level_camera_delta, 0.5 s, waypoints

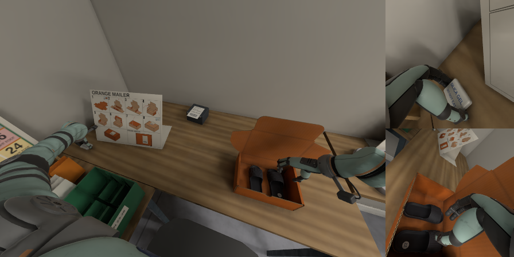R 337 463 209, 0 100 -1, -67 0 74, 36, tips 13 15 104, 18 63 105, 3 64 105. L -644 594 457, 0 100 0, 94 0 -35, 61, tips 13 -3 104, 18 -76 105, 3 -77 105. Base. Camera 1426, -2 71 70, 100 2 0

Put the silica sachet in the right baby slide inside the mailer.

R500500500500500500501t500500500i500500500m500499500 L500501500500500500478t501483499i500511500m500507500 B500500500
